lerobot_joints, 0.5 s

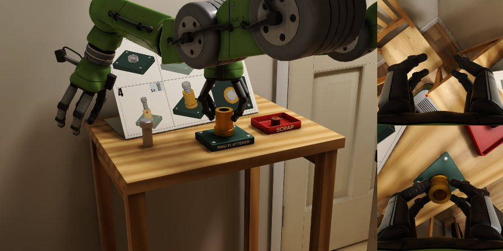R joints -24 9 44 49 46 -128 -159, 529 -1 76, 0 0 -100, -66 -75 0, 40, tips 18 -28 147, 18 28 147, -18 28 147, -18 -28 146. L joints 11 -23 87 33 137 93 -80, 553 358 117, 28 32 -91, 75 -66 0, 50, tips 18 33 147, 18 -33 147, -18 -33 147, -18 33 147. Torso joints 729. Base. Camera -423 559 448, 85 -41 -34, -44 -90 -3
{"right_j1.pos": -23.8, "right_j2.pos": 9.1, "right_j3.pos": 44.3, "right_j4.pos": 49.2, "right_j5.pos": 45.8, "right_j6.pos": -128.5, "right_j7.pos": -159.0, "right_grip.pos": 32, "right_thumb_x.pos": 18.4, "right_thumb_y.pos": -28.0, "right_thumb_z.pos": 146.9, "right_index_x.pos": 18.4, "right_index_y.pos": 27.8, "right_index_z.pos": 146.7, "right_middle_x.pos": -18.4, "right_middle_y.pos": 27.9, "right_middle_z.pos": 146.8, "right_ring_x.pos": -18.4, "right_ring_y.pos": -28.0, "right_ring_z.pos": 146.3, "left_j1.pos": 11.2, "left_j2.pos": -22.9, "left_j3.pos": 87.4, "left_j4.pos": 33.3, "left_j5.pos": 136.8, "left_j6.pos": 92.9, "left_j7.pos": -79.9, "left_grip.pos": 40, "left_thumb_x.pos": 18.4, "left_thumb_y.pos": 33.0, "left_thumb_z.pos": 146.6, "left_index_x.pos": 18.4, "left_index_y.pos": -33.2, "left_index_z.pos": 146.7, "left_middle_x.pos": -18.4, "left_middle_y.pos": -32.6, "left_middle_z.pos": 146.7, "left_ring_x.pos": -18.4, "left_ring_y.pos": 32.6, "left_ring_z.pos": 146.7, "t1.pos": 729.1, "forward.pos": 0.0, "left.pos": 0.0, "turn_left.pos": 0.0}

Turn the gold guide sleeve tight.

{"right_j1.pos": -23.8, "right_j2.pos": 9.0, "right_j3.pos": 44.6, "right_j4.pos": 48.8, "right_j5.pos": 45.7, "right_j6.pos": -128.3, "right_j7.pos": -157.0, "right_grip.pos": 23, "right_thumb_x.pos": 18.4, "right_thumb_y.pos": -22.1, "right_thumb_z.pos": 146.9, "right_index_x.pos": 18.4, "right_index_y.pos": 22.8, "right_index_z.pos": 146.7, "right_middle_x.pos": -18.4, "right_middle_y.pos": 22.9, "right_middle_z.pos": 146.8, "right_ring_x.pos": -18.4, "right_ring_y.pos": -21.0, "right_ring_z.pos": 146.3, "left_j1.pos": 11.2, "left_j2.pos": -22.9, "left_j3.pos": 87.4, "left_j4.pos": 33.3, "left_j5.pos": 136.8, "left_j6.pos": 92.9, "left_j7.pos": -79.9, "left_grip.pos": 40, "left_thumb_x.pos": 18.4, "left_thumb_y.pos": 32.9, "left_thumb_z.pos": 146.6, "left_index_x.pos": 18.4, "left_index_y.pos": -33.6, "left_index_z.pos": 146.7, "left_middle_x.pos": -18.4, "left_middle_y.pos": -32.7, "left_middle_z.pos": 146.8, "left_ring_x.pos": -18.4, "left_ring_y.pos": 32.7, "left_ring_z.pos": 146.8, "t1.pos": 729.1, "forward.pos": 0.0, "left.pos": -0.1, "turn_left.pos": 0.0}
